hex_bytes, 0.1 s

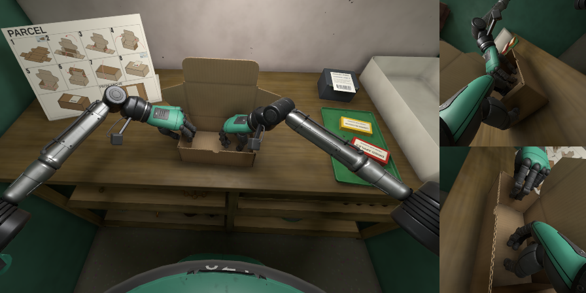R 42 523 380, 0 100 1, -88 -1 48, 24, tips 14 27 124, 24 66 126, 7 66 125, -10 40 66, -21 39 59. L -116 490 385, 27 95 15, -96 26 9, 11, tips 14 -36 122, 23 -62 124, 6 -62 123, -10 -42 56, -22 -41 52. Base. Head 3 50. Camera 541, 0 81 58, 100 0 0

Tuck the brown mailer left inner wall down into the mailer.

800800800800800800C528008008008008008008008008008008008008008008008008048127A27F6807FF3800800800800800800800800800800800800800800800800800800800800
